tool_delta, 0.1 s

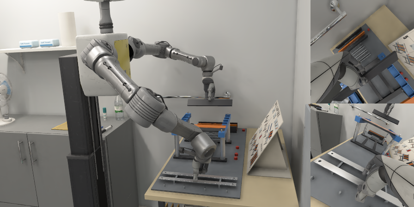R 139 649 1270, -20 98 6, 30 0 95, 18, tips 16 26 122, 17 75 124, 7 47 81, -11 44 71. L 296 427 1797, -22 68 -70, -25 -73 -63, 3, tips 17 -41 134, 25 -60 135, 6 -60 135, -11 -60 131. Base. Camera 687, -1 23 97, 100 6 0

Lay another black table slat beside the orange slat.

R500500500500500500501t500500500i500500500m500500500r500500500 L495545550473501501497t500483494i498511496m500505498r500502499 B500500500
